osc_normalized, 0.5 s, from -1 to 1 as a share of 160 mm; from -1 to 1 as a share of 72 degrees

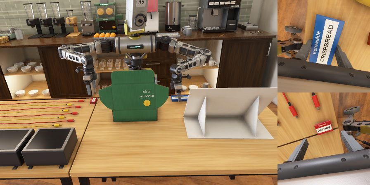R 338 -301 96, 0 0 -100, -99 11 0, 88. L 345 289 15, 0 14 -99, 100 -1 -1, 60. Base. Camera 1588 48 702, -89 -2 -46, 0 100 -4

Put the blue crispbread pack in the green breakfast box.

[0.000, 0.000, 0.000, 0.000, 0.000, 0.000, -0.60, -0.003, -0.002, 0.070, 0.002, -0.004, 0.000, 0.09, 0.000, 0.000, 0.000]
